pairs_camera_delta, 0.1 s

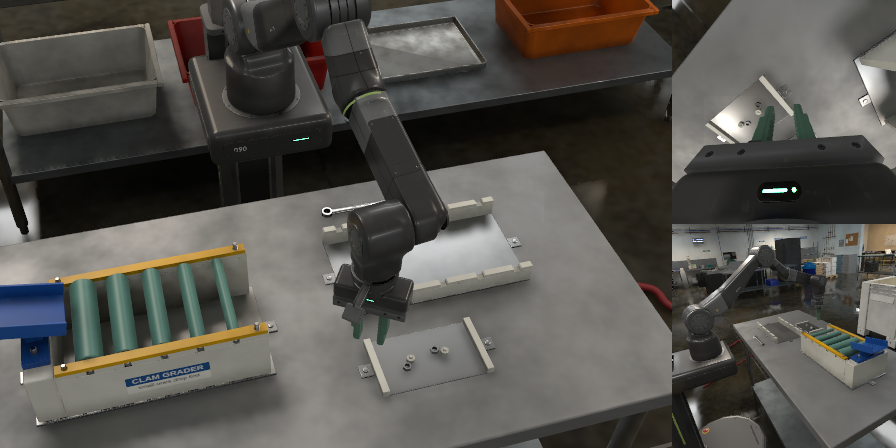R 53 169 1338, -2 71 71, -96 -22 19, 27. Base. Camera 1167, 2 -71 -70

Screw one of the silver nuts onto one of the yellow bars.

position x=+45 y=+17 z=+25 rotation rx=+0.2 ry=-6.0 rz=-6.6 | base forward=+0 left=+0 turn_left=+0.0
